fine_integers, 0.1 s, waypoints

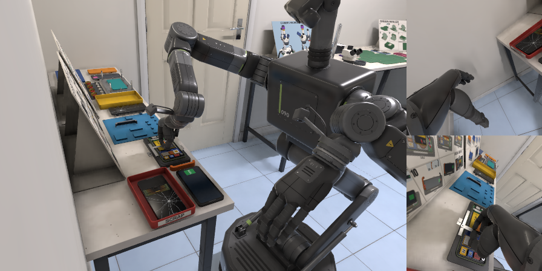R 486 -196 836, 16 -2 -99, -12 -99 0, 0, tips 18 35 106, 19 53 108, 6 44 70, -10 40 63, -21 40 57. L 453 302 939, 0 0 -100, -100 0 0, 96, tips 15 12 123, 21 -106 124, 4 -106 125, -13 -107 122, -28 -104 102. Base. Camera 815 553 1341, -47 -73 -49, -85 52 6
48605,-19615,83560,31165,-1913,2478,0,1755,3530,10642,1895,5322,10753,619,4354,7035,-1030,4020,6279,-2117,3960,5664,45257,30239,93892,22197,-22198,-3,9600,1504,1198,12309,2111,-10566,12423,399,-10620,12530,-1255,-10690,12154,-2815,-10436,10223,0,0,0

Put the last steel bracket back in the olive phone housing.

46547,-19541,82760,31168,-2071,2395,11,1760,3709,10569,1894,5166,10666,611,4351,7021,-954,4037,6362,-2151,3956,5714,45333,30170,93877,22211,-22208,-10,9600,1502,1198,12309,2112,-10566,12423,399,-10620,12530,-1256,-10690,12154,-2816,-10436,10223,17,-19,0
